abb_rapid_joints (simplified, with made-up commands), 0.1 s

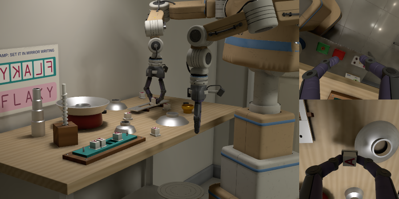R joints 89 39 -108 102 -72 -6 38, 371 -284 869, 1 -1 -100, -42 91 -1, 21, tips 0 -18 146, 0 19 146. L joints 90 12 -111 72 -69 5 26, 440 171 868, 0 0 -100, 58 81 0, 41, tips 0 29 146, 0 -28 146. Torso joints 544. Base. Camera 1251 1432 1280, -44 -88 -21, -90 44 1
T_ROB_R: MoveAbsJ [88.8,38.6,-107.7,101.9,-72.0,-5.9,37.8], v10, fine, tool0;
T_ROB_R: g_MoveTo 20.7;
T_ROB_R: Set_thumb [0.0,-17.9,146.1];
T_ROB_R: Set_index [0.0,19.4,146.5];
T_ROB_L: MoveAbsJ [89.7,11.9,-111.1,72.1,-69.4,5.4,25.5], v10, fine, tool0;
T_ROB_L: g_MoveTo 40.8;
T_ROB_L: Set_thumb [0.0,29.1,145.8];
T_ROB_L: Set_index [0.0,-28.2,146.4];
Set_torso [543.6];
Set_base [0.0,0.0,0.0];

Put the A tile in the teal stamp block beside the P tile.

T_ROB_R: MoveAbsJ [88.8,38.2,-107.7,101.3,-72.0,-5.7,37.6], v100, fine, tool0;
T_ROB_R: g_MoveTo 5.9;
T_ROB_R: Set_thumb [0.0,-7.7,142.4];
T_ROB_R: Set_index [0.0,3.6,141.2];
T_ROB_L: MoveAbsJ [89.6,11.8,-111.3,71.4,-69.2,5.7,25.0], v80, fine, tool0;
T_ROB_L: g_MoveTo 40.9;
T_ROB_L: Set_thumb [0.0,29.0,146.2];
T_ROB_L: Set_index [0.0,-28.5,146.7];
Set_base [14.1,6.5,0.7];
